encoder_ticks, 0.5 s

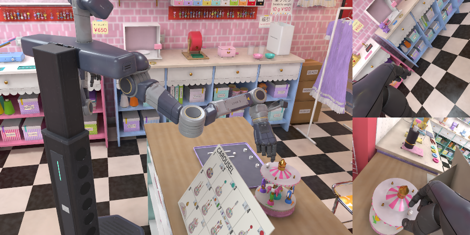R joints 94 77 -78 66 34 -101 115, 246 -748 200, 12 -19 -97, -84 -54 0, 15, tips 14 26 125, 15 68 125, 7 44 74, -9 41 66, -21 39 59. L joints 21 27 11 122 1 -112 -9, 410 368 219, 0 0 -100, -92 -39 1, 96, tips 15 12 123, 21 -106 124, 4 -106 125, -13 -107 122, -28 -104 102. Torso joints 617. Base. Camera -817 -964 858, 76 47 -44, 54 -84 3
3118,2922,1164,2797,2434,903,3361,15,14,26,125,15,68,125,7,44,74,-9,41,66,-21,39,59,2285,2354,2174,3439,2057,770,1949,96,15,12,123,21,-106,124,4,-106,125,-13,-107,122,-28,-104,102,617,0,0,2048

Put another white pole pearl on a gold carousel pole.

3057,2965,1149,2743,2490,987,3154,15,14,26,125,15,67,125,7,44,75,-9,41,66,-21,39,59,2285,2355,2174,3439,2057,769,1949,96,15,12,123,21,-106,124,4,-106,125,-13,-107,122,-28,-104,102,616,0,0,2048
